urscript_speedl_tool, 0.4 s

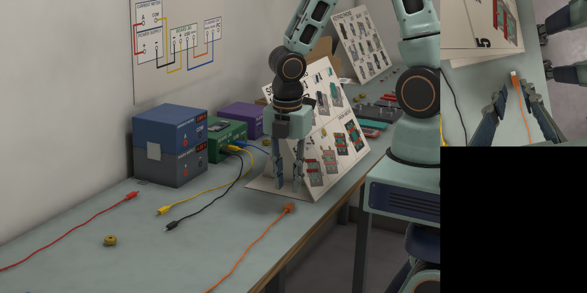R 157 583 1392, 5 99 9, 89 -1 -46, 30. Base. Camera 659, 0 34 94, 100 0 0

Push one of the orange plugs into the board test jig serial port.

speedl(in_tool([-0.006, 0.008, 0.046, 0.00, 0.00, 0.01]), a=5)
rq_move(199)
set_base([0.000, 0.000, 0.000])
